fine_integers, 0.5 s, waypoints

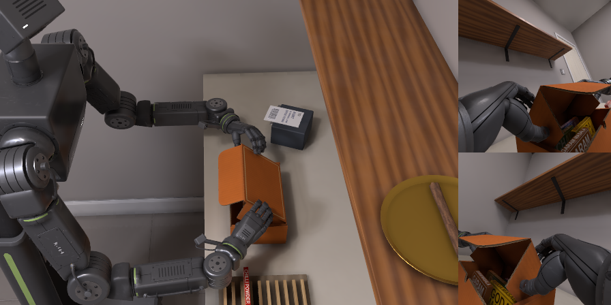R 552 -65 126, 23 84 -49, 60 27 75, 46, tips 12 10 104, 18 69 105, 3 68 105, -10 69 102, -23 70 91. L 549 148 126, 27 -83 -49, -61 24 -75, 45, tips 13 -11 104, 17 -69 106, 4 -68 105, -11 -69 102, -23 -70 91. Base. Camera 499 -945 1230, -1 71 -71, 100 0 -1
55245,-6477,12582,-10072,-23964,-15108,4630,1229,990,10426,1781,6915,10503,306,6845,10509,-1005,6878,10187,-2331,7035,9137,54855,14831,12576,10751,-23870,15302,4518,1250,-1082,10448,1748,-6897,10554,360,-6823,10544,-1075,-6862,10170,-2281,-7031,9144,0,0,0

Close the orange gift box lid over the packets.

55283,-6465,12345,-10017,-24097,-15177,3103,1330,1173,10420,1710,6378,10519,311,6834,10567,-1002,6894,10189,-2430,7010,9157,54881,14872,12349,10696,-23905,15376,4394,1266,-1019,10460,1748,-6597,10454,364,-6838,10540,-1079,-6866,10166,-2273,-7036,9141,23,-8,5
